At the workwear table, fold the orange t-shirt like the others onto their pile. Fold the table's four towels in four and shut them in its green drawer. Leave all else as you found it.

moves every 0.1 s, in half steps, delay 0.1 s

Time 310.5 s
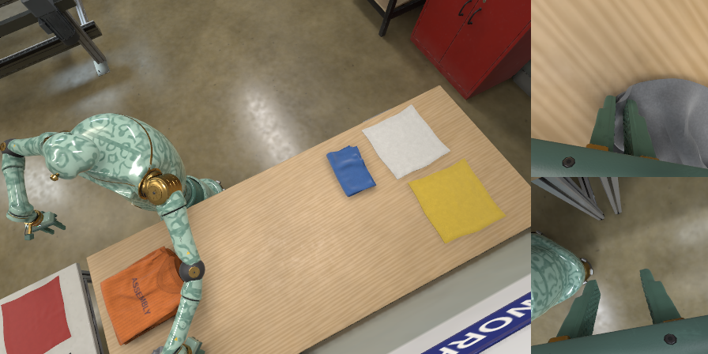C569 R226836316506598484407500464046e202773394 L405847188521596485458495409011e410783266

L501502502500500500497
hold
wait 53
R500462500 L504496503
R500426500 L506488504
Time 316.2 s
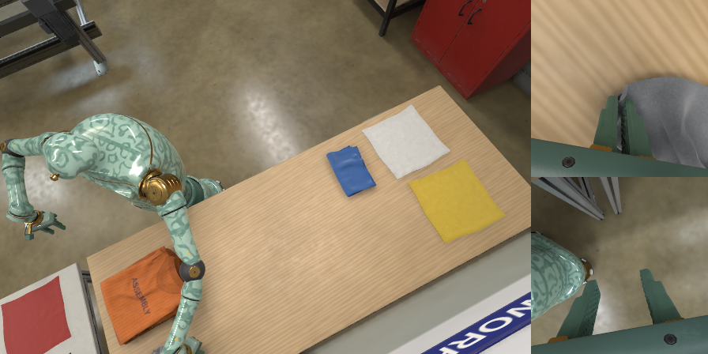C569 R227835317507598484407500464046e202772394 L405847188521596484458494409006e410783267

R501412502 L506484504
R503412501 L504482503
R500414500 L504482503
R500412500 L504482503
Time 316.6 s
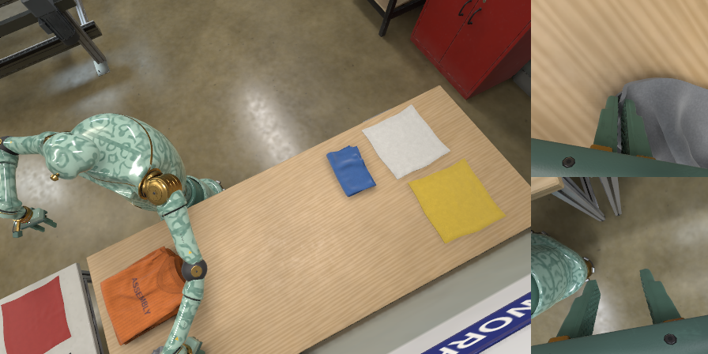C569 R227816316506598483407500464046e200766394 L406844189521596485458495409006e412783267

R500412500 L505482502
R501420502 L506478504502500499500
R501450502 L517458512503504496500
R500482500 L530436521504506494500
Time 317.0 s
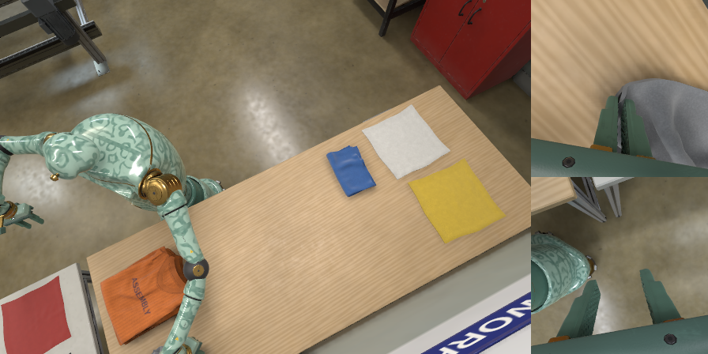C569 R227799316506598483407500464046e199761392 L407840189522596485458496409006e416781268

L539426526504506494500
L535430523504506494500
L522456514
L509484505504502498500
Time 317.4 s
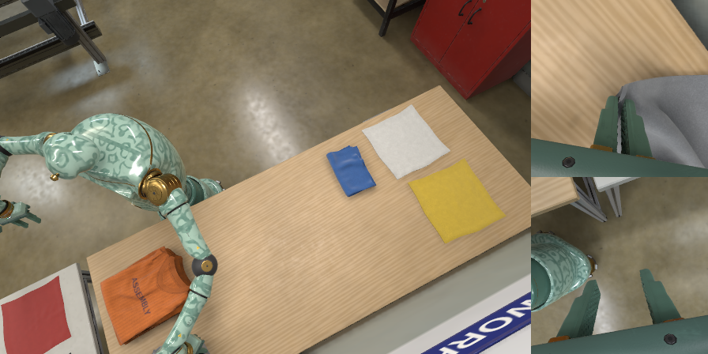C569 R227798316506598484407500464046e199761392 L415825194525596486453499412006e424777270

hold
hold
hold
B499501502
